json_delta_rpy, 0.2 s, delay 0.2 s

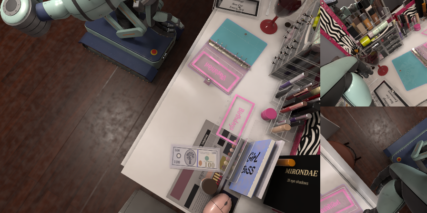R 486 -312 102, 84 28 -47, -47 -7 -88, 43, tips 15 17 124, 21 76 125, 4 75 125, -12 76 121. L 566 -33 202, 0 0 -100, -100 0 0, 96, tips 15 12 123, 21 -106 124, 4 -106 125, -13 -107 122. Camera 647 -707 665, -12 23 -96, 87 50 1

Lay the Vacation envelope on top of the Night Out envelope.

{"done": true}
